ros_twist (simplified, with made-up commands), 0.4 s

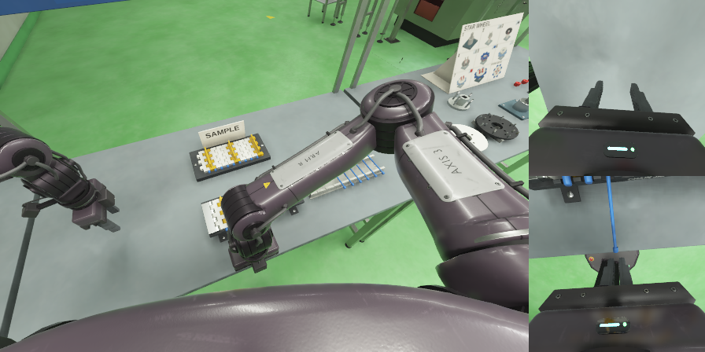R 262 9 56, 0 0 -100, 30 -96 0, 8. L 394 397 112, 0 0 -100, 95 32 0, 50. Base. Camera 126 -3 666, 56 -5 -83, -8 -100 0

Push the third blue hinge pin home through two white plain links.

right_twist: {linear: {x: 0.007, y: 0.002, z: -0.001}, angular: {x: 0.00, y: 0.00, z: 0.00}}
right_gripper: {position: 0.000}
left_twist: {linear: {x: 0.000, y: 0.000, z: 0.000}, angular: {x: 0.00, y: 0.00, z: 0.00}}
left_gripper: {position: 0.050}
cmd_vel: {linear: {x: 0.000, y: 0.000}, angular: {z: 0.000}}
